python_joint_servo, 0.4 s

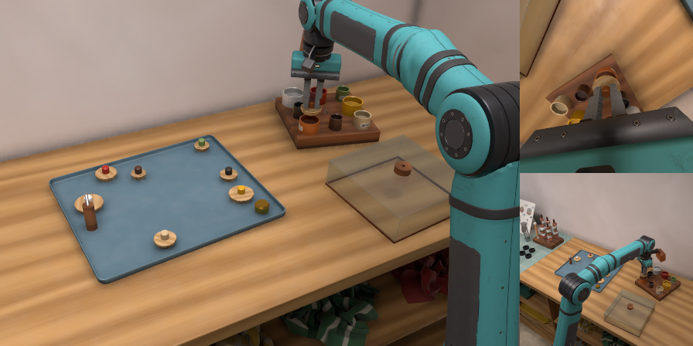R joints -12 14 84 0 82 25, 786 152 110, 0 0 -100, 22 97 0, 15. Base. Camera -353 460 748, 80 -13 -59, -13 -99 4
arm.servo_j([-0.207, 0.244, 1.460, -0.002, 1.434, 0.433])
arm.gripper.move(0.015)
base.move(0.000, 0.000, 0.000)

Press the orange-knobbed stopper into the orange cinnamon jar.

arm.servo_j([-0.207, 0.247, 1.518, -0.001, 1.373, 0.433])
arm.gripper.move(0.000)
